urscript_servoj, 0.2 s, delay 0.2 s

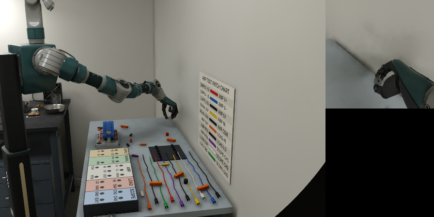R joints 60 9 -53 41 18 -62 55, 762 -115 78, 0 1 -100, 92 -40 -1, 18, tips 15 29 124, 24 62 126, 6 62 125, -10 43 56, -22 42 51. Torso joints 827. Base. Camera -447 -1554 627, 61 75 -26, 78 -63 -1
servoj([1.0471, 0.1570, -0.9167, 0.7236, 0.3151, -1.0908, 0.9667])
rq_move(208)
set_thumb([0.015, 0.029, 0.124])
set_index([0.024, 0.062, 0.126])
set_middle([0.006, 0.062, 0.125])
set_ring([-0.010, 0.043, 0.056])
set_little([-0.022, 0.042, 0.051])
set_torso([0.827])
set_base([0.000, 0.000, 0.0000])

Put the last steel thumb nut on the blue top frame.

servoj([1.0456, 0.1525, -0.9198, 0.7116, 0.3148, -1.0810, 0.9683])
rq_move(247)
set_thumb([0.016, 0.042, 0.121])
set_index([0.023, 0.054, 0.123])
set_middle([0.006, 0.058, 0.123])
set_torso([0.870])
